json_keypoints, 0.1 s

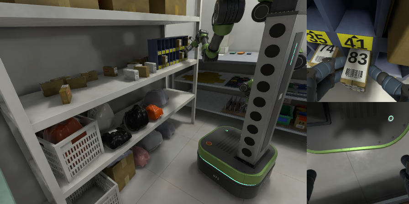R 32 -219 445, 0 0 -100, 100 0 0, 126, tips 0 -75 146, 12 74 147, -12 74 147. L 691 -160 913, 65 39 -65, 39 -91 -15, 29, tips 0 23 145, 12 -23 146, -12 -23 146. Base. Camera -399 1067 1114, 74 -53 -41, -61 -79 -6
{"right": {"points": [31.9, -219.4, 565.1, -41.3, -219.2, 445.2, 104.8, -219.4, 445.1], "thumb": [0.0, -74.8, 145.6], "index": [11.5, 73.6, 146.7], "middle": [-11.5, 73.6, 146.7]}, "left": {"points": [613.0, -206.4, 991.0, 701.1, -182.0, 909.5, 681.8, -137.3, 916.9], "thumb": [0.0, 23.2, 144.9], "index": [11.5, -23.1, 146.2], "middle": [-11.5, -23.1, 146.0]}, "base": [0.0, 0.0, 0.000]}

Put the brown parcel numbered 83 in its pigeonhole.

{"right": {"points": [31.8, -219.3, 565.2, -41.2, -219.3, 445.2, 104.9, -219.4, 445.2]}, "left": {"points": [613.8, -206.2, 990.0, 702.7, -183.7, 908.1, 681.6, -135.1, 916.1], "thumb": [0.0, 26.2, 144.9], "index": [11.5, -26.1, 146.2], "middle": [-11.5, -26.1, 146.0]}}
